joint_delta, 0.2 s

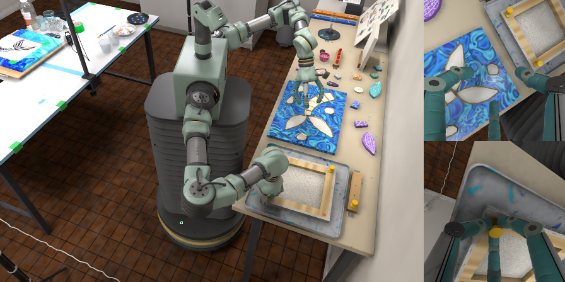R joints 81 85 -86 133 -120 96 126, 319 -366 40, 3 13 -99, 30 95 13, 13, tips 0 -12 146, 12 7 146, -15 7 145. L joints 106 33 -92 118 -108 76 -35, 458 16 190, 22 -41 -89, -24 -90 36, 70, tips 0 43 147, 37 -22 147, -37 -22 147. Torso joints 300. Base. Camera 213 -1077 1074, -10 68 -73, 99 14 0

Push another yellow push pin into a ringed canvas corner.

R500500500499500500499517t500489500i507504500m492505500 L500500500500500500500501t500501500i500500500m500500500 B500500500
